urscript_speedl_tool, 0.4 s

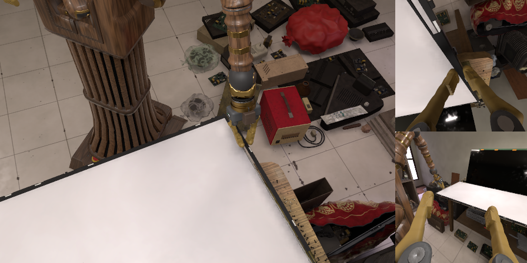R -498 714 773, 81 7 -58, -58 22 -78, 100. L 179 954 546, 15 90 -40, 94 0 34, 10. Camera 1033, 4 86 51, 100 -4 0

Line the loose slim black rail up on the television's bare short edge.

speedl(in_tool([0.000, 0.000, 0.000, 0.00, 0.00, 0.00]), a=5) # right
rq_move(0) # right
speedl(in_tool([0.006, 0.000, 0.021, 0.00, 0.00, 0.00]), a=5) # left
rq_move(255) # left
